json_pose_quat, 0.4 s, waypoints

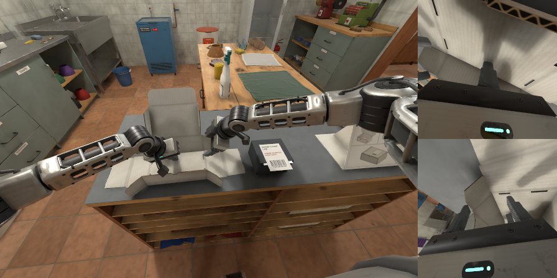R 524 -80 56, 39 38 -84, -92 20 -34, 82. L 505 55 17, 33 -32 -89, 6 95 -32, 0. Base. Head -10 46. Camera 116 -14 504, 69 -12 -72, -17 -98 0
{"right": {"position": [0.524, -0.080, 0.056], "rotation": [0.287, -0.631, 0.721, 0.016], "gripper": 0.082}, "left": {"position": [0.505, 0.055, 0.017], "rotation": [0.171, 0.003, 0.971, -0.165], "gripper": 0.000}, "base": [0.000, 0.000, 0.000], "head": [-0.173, 0.802]}

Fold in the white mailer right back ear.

{"right": {"position": [0.504, -0.069, 0.029], "rotation": [0.307, -0.619, 0.721, 0.058], "gripper": 0.077}, "left": {"position": [0.506, 0.055, 0.001], "rotation": [0.168, 0.001, 0.972, -0.161], "gripper": 0.003}}
